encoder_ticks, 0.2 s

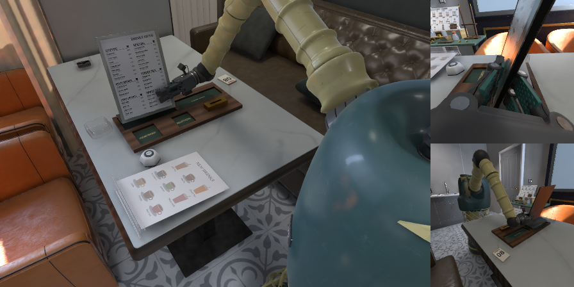R joints 132 48 -20 89 71 -79 50, 719 -579 100, 62 78 -12, 71 -62 -34, 6. Torso joints 530. Base. Camera 264 326 718, 19 -72 -67, -97 -23 -2
3547,2593,1821,3063,2850,1152,2622,6,530,0,0,2048

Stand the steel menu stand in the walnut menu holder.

3532,2602,1833,3058,2851,1151,2612,0,530,0,0,2048
